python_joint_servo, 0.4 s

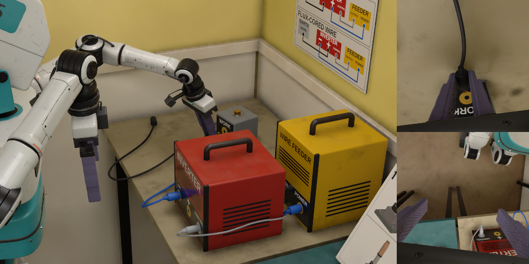R joints 158 58 -107 111 -40 108 -122, 284 -249 329, 4 10 -99, -2 99 10, 128. L joints 106 45 -115 71 -91 68 -126, 637 394 56, 31 16 -94, -45 89 0, 21. Torso joints 320. Base. Camera 341 -1453 1066, 12 87 -47, 99 -14 0
right.servo_j([2.749, 1.021, -1.871, 1.946, -0.705, 1.893, -2.126])
right.gripper.move(0.128)
left.servo_j([1.853, 0.788, -2.013, 1.245, -1.593, 1.191, -2.201])
left.gripper.move(0.021)
torso.move(0.320)
base.move(0.000, 0.000, 0.000)

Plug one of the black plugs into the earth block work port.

left.servo_j([1.844, 0.780, -2.011, 1.218, -1.588, 1.187, -2.217])
left.gripper.move(0.000)
